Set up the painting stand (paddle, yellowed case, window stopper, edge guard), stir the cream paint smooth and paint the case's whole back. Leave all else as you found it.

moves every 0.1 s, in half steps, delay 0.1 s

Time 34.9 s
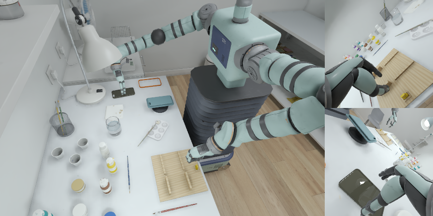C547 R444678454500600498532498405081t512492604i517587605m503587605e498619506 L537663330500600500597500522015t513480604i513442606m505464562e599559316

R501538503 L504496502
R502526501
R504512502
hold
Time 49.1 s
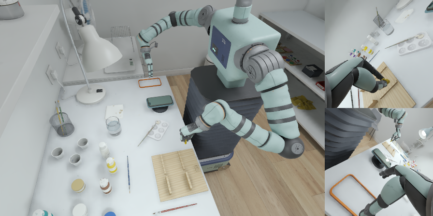C547 R484664481501600497523497403081t513486602i518591604m503593604e523612559 L529663353501600496597500522000t513469604i514457605m505462554e620635332

L393498551489498500500e353554531
L401498561489498500500e365544544
L418496573487498499500
L437496586487498499500
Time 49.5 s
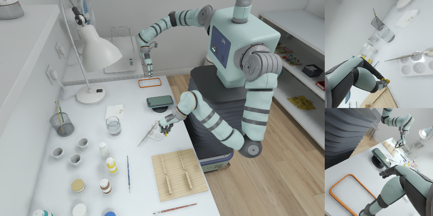C547 R484664481501600498523497403081t513486602i518591604m503593604e523612559 L506663365502599487597501524000t513469604i514457605m505462554e590646338

L450496601489500500500
L462496610487498499500
L468496615487498499500
L471496618487498499500e437508606
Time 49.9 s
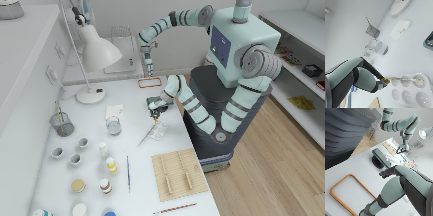C547 R484664482501600498523497403081t513486602i518591604m503593604e523611559 L495663388504597477597502526000t513469604i514457605m505462554e569654358

L472496616487498499500e442496604
L473498612487498499500e449488598
L477510599492498499500e458482576
L482520577496500500500
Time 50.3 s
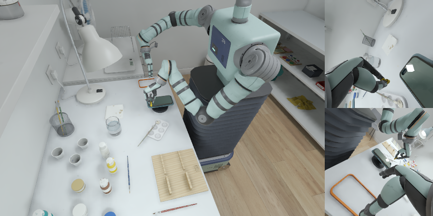C547 R484664482501600497523497403081t513486602i518591604m503593604e523611559 L488663413506594468596503527000t513469604i514457605m505462554e556654382

L492516542
hold
L503498497502500501500
hold
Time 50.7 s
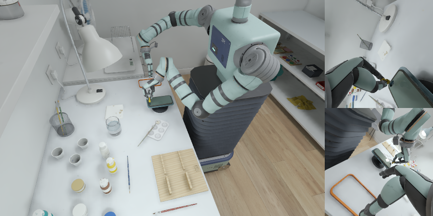C547 R484664482501600497523497403081t513486602i518591604m503593604e523611559 L486666421506594466596504527000t513469604i514457605m505462554e552651389

L502498496
L502506494501502498500
L505512493502502494500
L504512495
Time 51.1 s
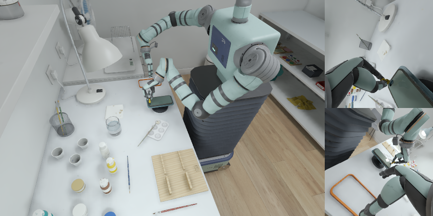C547 R484664482501600497523497403081t513486602i518591604m503593604e523612559 L487667421507594466596503526000t513469604i514457605m505462554e552652388

L503508497
L503504499
L502502501
L502500501506500502500
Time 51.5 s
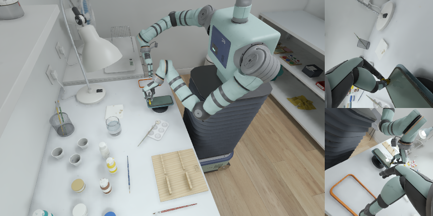C547 R484664482501600497523497403081t513486602i518591604m503593604e523612559 L487670420508594467596501526000t513469604i514457606m505462554e553652388

L503498499516500504500
L502498494526500506500
L502498490532500507500e508502454
L505500489536500508500e510502444
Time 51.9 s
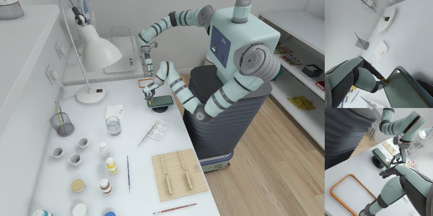C547 R484664482501600497523497403081t513486602i518591604m503593604e523612559 L487670421505598481596501526000t513469604i514457606m505462554e554653384

L505502487534500507500e510498439
L504502491520500504500e502492453
L502502494e494490474
L503500499502500501500
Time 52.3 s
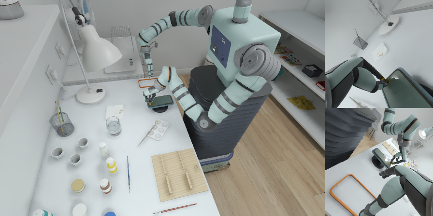C547 R484664482501600497523497403081t513486602i518591604m503593604e523611559 L487671419501600500596500526000t514469604i514457606m505462554e556652372

L503500499
hold
hold
L503504499t501491497i501510496m500500501
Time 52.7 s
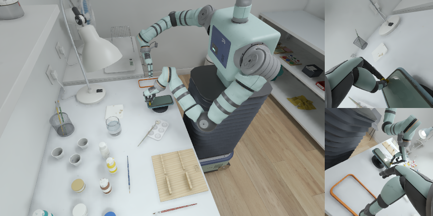C547 R484664482501600497523497403081t513486602i518591604m503593604e523612559 L487671419500600500596500526000t514469604i514457606m505462554e555652371

L503510499t502480491i504522489
L503514499t505468482i508532478
L503516499t505466479i508535474m500500499
L503518497t505467480
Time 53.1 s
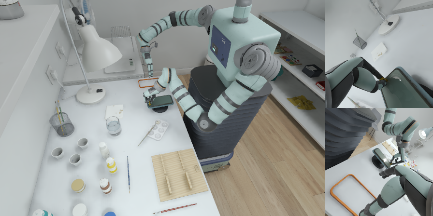C547 R484664482501600497523497403081t513486602i518591604m503593604e523611559 L487673419500600500596500526000t513467603i514457605m505462555e555652371

L502522496
L502522496m500500499
hold
hold
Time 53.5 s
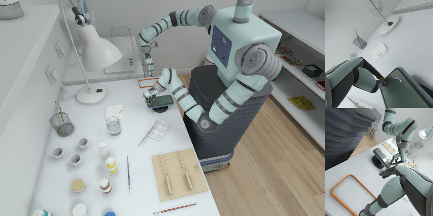C547 R485664482501600497523497403081t513486602i518591604m503593604e523612559 L487673419499600501596500526000t513466603i514457605m505462553e555652370

L502512496
L503502497t503475487i506529483
L503500497t501491497i502510496
Lt500501500i500499500
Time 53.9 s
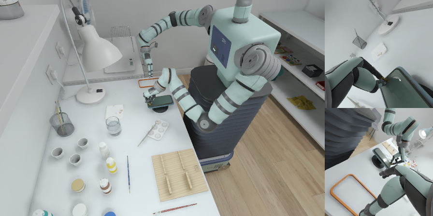C547 R484665482501600497523497403081t513486602i518591604m503593604e523612559 L487673419500600500596500526000t513467603i514457605m505462553e556652371

Li500499500
Lt500502500i499499500
Lt500503500i499499499
Lt500507500i499494499m500500501
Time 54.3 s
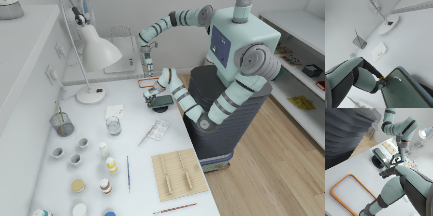C547 R484664482501600497523497403081t513486602i518591604m503593604e523612559 L487673419500600500596500526000t513468603i514454606m505462553e556652371

Lt500512501i499489498m500500502
Lt499514502i499490499m500501506
Lt499514502i499494500m500501504
L502498501t499513502i500499501m500500502
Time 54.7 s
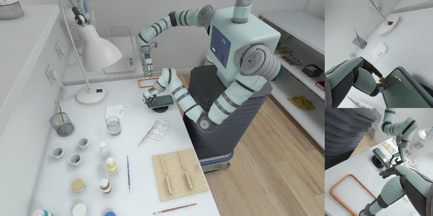C547 R484664482501600497523497403081t513486602i518591604m503593604e523611559 L487673419500600500596500526008t513474603i513444604m506463557e556652371

L502484501t499512502i500501501m500501503
L503464499t499510502e489496506
L503444499t500500501m500501503e476486501
L503436499t501492500m500500502e468478500
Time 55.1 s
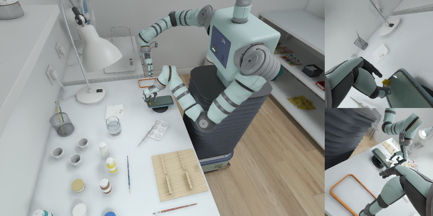C547 R484664482501600497523497403081t513486602i518591604m503593604e523612559 L487668419500600500596500526020t512487605i513444605m506464560e555652372

L503456499e477484499
Lt500493499m500499501
L501496498
Lm500499501
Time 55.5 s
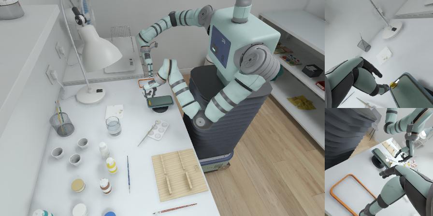C547 R484664482501600497523497403081t513486602i518591604m503593604e523612559 L487661419500600500596500526011t513478605i513444605m506464562e551649372

R503506499 L502498490500504500500t500499500
R503548499 L504502452500526500500
R501582498 L507506410500550500500
R502558496 L507506388503560499500
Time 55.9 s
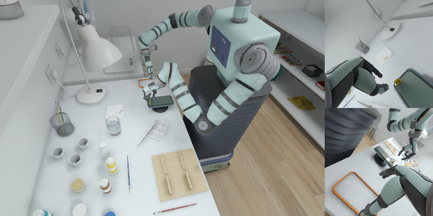C547 R484672482501600497523497403081t513486602i518591604m503593604e523614558 L487661412500600500599500513010t513477604i513444605m506463562e551647364

R503518497 L508504386503564499500
L508502391500564500500
L506506396499560502500
L503518419501546503500
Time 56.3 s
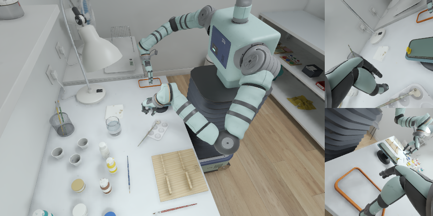C547 R484677481501600497523497403081t513486602i518591604m503593604e524619557 L489663388501600499594499466010t513477604i513444605m506463562e563635335

L503528445502530501500
L501522470500514500500
hold
hold
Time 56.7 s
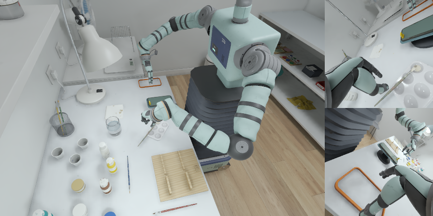C547 R484677481501600497523497403081t513486602i518591604m503593604e524619557 L489668378500600500586500448010t513477604i513444605m506463562e570630327

hold
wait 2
R501496498
hold
hold
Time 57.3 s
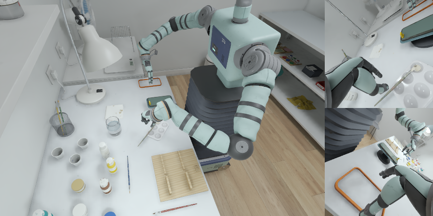C547 R484677481501600497523497403081t513486602i518591604m503593604e524619556 L489668378500600500586500449010t513477604i513444605m506463562e570630327

hold
R502522501
R502544501
R502542501
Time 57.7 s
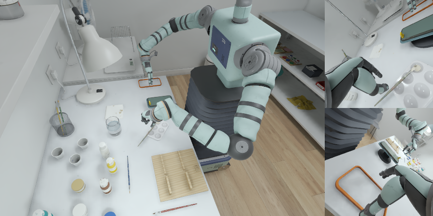C547 R484681481501600497523497403081t513486602i518591604m503593604e524620556 L489668378500600500586500449010t513477604i513444605m506463562e570630327

R502530501
R503514499
hold
hold
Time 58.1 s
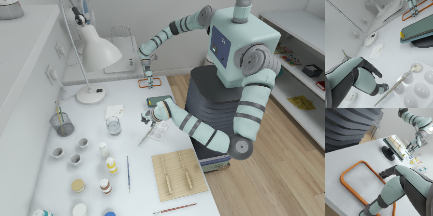C547 R484687481501600498523497403081t513485602i518591604m503593604e525624554 L489668378500600500586500449010t513477604i513444605m506463562e570630327

R502498501t500504502i500496502m500497502
Rt500507503i500494502m500495502
hold
Rt500507502i500496501m500494501
Ri500495500m500494500
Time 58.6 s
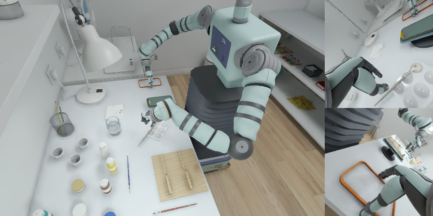C547 R484686481501600497523497403081t513488603i518586605m503591605e525624554 L489668378500600500586500449010t513477604i513444605m506463562e570630327

hold
Rt500504501i500496499m500495500
Ri500501500m500493501
hold
